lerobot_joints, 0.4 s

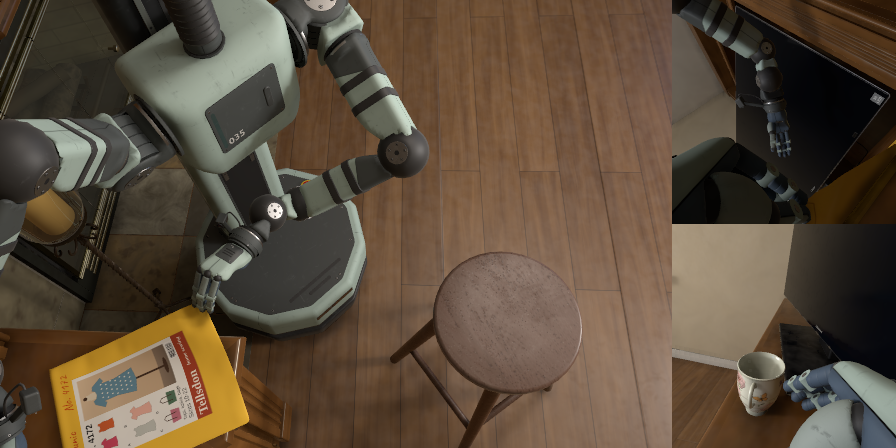R joints 153 15 -69 106 -51 5 35, 449 -548 999, 57 30 -77, 51 -86 4, 81, tips 13 -11 103, 18 89 104, 3 90 105, -10 90 102. L joints 72 -5 55 110 -54 33 -128, 283 -271 851, 26 -81 -53, -16 50 -85, 0, tips 12 -33 106, 18 -42 105, 3 -41 107, -10 -38 102. Torso joints 606. Camera 716 -238 1768, -37 24 -90, 66 74 -8
{"right_j1.pos": 152.8, "right_j2.pos": 14.6, "right_j3.pos": -69.4, "right_j4.pos": 106.5, "right_j5.pos": -51.2, "right_j6.pos": 5.0, "right_j7.pos": 34.5, "right_grip.pos": 100, "right_thumb_x.pos": 12.6, "right_thumb_y.pos": -10.6, "right_thumb_z.pos": 103.2, "right_index_x.pos": 17.7, "right_index_y.pos": 89.0, "right_index_z.pos": 104.3, "right_middle_x.pos": 3.3, "right_middle_y.pos": 89.6, "right_middle_z.pos": 105.3, "right_ring_x.pos": -10.5, "right_ring_y.pos": 90.1, "right_ring_z.pos": 102.3, "left_j1.pos": 72.4, "left_j2.pos": -5.0, "left_j3.pos": 54.6, "left_j4.pos": 109.9, "left_j5.pos": -53.9, "left_j6.pos": 32.7, "left_j7.pos": -128.0, "left_grip.pos": 0, "left_thumb_x.pos": 12.2, "left_thumb_y.pos": -33.5, "left_thumb_z.pos": 105.6, "left_index_x.pos": 17.9, "left_index_y.pos": -42.1, "left_index_z.pos": 105.4, "left_middle_x.pos": 2.6, "left_middle_y.pos": -41.3, "left_middle_z.pos": 106.6, "left_ring_x.pos": -10.5, "left_ring_y.pos": -38.1, "left_ring_z.pos": 102.5, "t1.pos": 606.3}

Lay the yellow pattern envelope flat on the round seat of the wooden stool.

{"right_j1.pos": 152.8, "right_j2.pos": 14.6, "right_j3.pos": -69.4, "right_j4.pos": 106.6, "right_j5.pos": -51.2, "right_j6.pos": 5.1, "right_j7.pos": 34.4, "right_grip.pos": 100, "right_thumb_x.pos": 12.5, "right_thumb_y.pos": -10.3, "right_thumb_z.pos": 103.3, "right_index_x.pos": 17.8, "right_index_y.pos": 89.0, "right_index_z.pos": 104.3, "right_middle_x.pos": 3.3, "right_middle_y.pos": 89.6, "right_middle_z.pos": 105.3, "right_ring_x.pos": -10.8, "right_ring_y.pos": 89.6, "right_ring_z.pos": 102.6, "left_j1.pos": 89.1, "left_j2.pos": -5.3, "left_j3.pos": 76.3, "left_j4.pos": 113.7, "left_j5.pos": -17.1, "left_j6.pos": 47.6, "left_j7.pos": -98.1, "left_grip.pos": 0, "left_thumb_x.pos": 14.0, "left_thumb_y.pos": -45.9, "left_thumb_z.pos": 101.7, "left_index_x.pos": 17.1, "left_index_y.pos": -35.4, "left_index_z.pos": 102.8, "left_middle_x.pos": 3.6, "left_middle_y.pos": -36.4, "left_middle_z.pos": 104.1, "left_ring_x.pos": -10.5, "left_ring_y.pos": -38.7, "left_ring_z.pos": 102.4, "t1.pos": 607.2}
